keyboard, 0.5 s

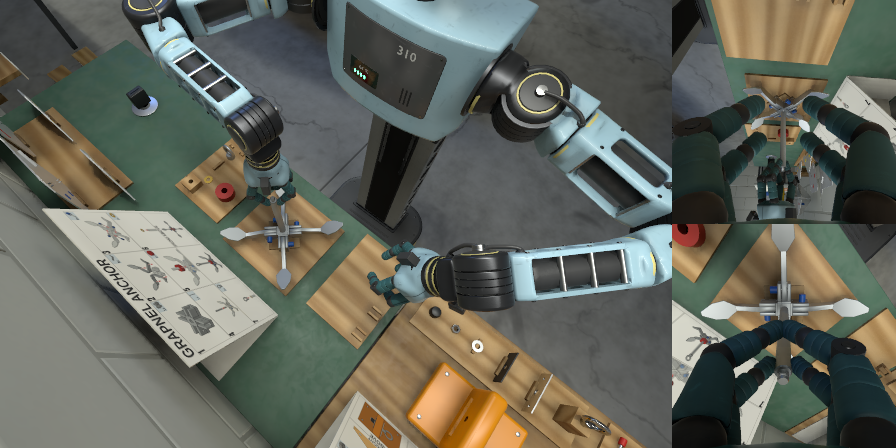R -115 641 337, -1 100 0, 100 1 7, 0, tips 19 -6 130, 19 4 130, -19 12 131, -19 -14 131. L 112 605 156, -38 89 27, -58 0 -81, 30, tips 18 23 131, 19 -23 131, -19 -24 131, -19 23 131. Base. Camera 843, 3 92 38, 100 -3 0

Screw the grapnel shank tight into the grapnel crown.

R> d6 s2 e20
